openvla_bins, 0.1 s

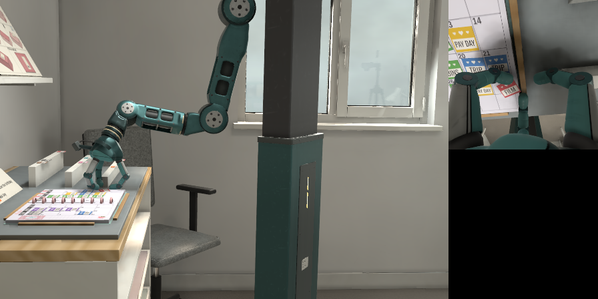R -365 119 1639, -13 98 13, 52 -4 85, 39, tips 0 -27 136, 24 14 137, -24 14 136. Base. Camera 1205, 2 -99 -12

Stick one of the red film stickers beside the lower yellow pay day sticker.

127 128 128 128 128 128 67 128 128 128 128 128 128 128 128 128 128 128 128
